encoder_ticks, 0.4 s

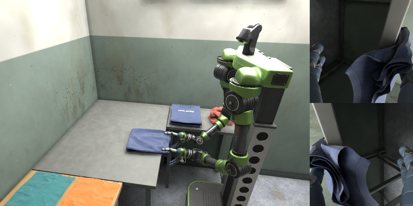R joints -35 -27 89 -136 -56 -37, 435 -136 776, 91 0 -42, -42 5 -91, 126, tips 0 -75 145, 12 74 147, -12 74 147. L joints -55 -19 84 -119 -69 -52, 433 53 775, 91 1 -42, 42 5 91, 126, tips 0 75 145, 12 -74 147, -12 -74 147. Torso joints 609. Base. Camera 375 1113 1760, 13 -88 -46, -99 -16 2
1646,1744,3060,506,1413,1624,126,0,-75,145,12,74,147,-12,74,147,1422,1836,3001,690,1266,1453,126,0,75,145,12,-74,147,-12,-74,147,609,0,0,2048

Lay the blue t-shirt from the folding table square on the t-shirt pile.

1659,1788,2946,400,1290,1714,126,0,-75,145,12,74,147,-12,74,147,1431,1873,2890,586,1179,1536,126,0,74,146,12,-74,147,-12,-74,146,609,0,0,2048
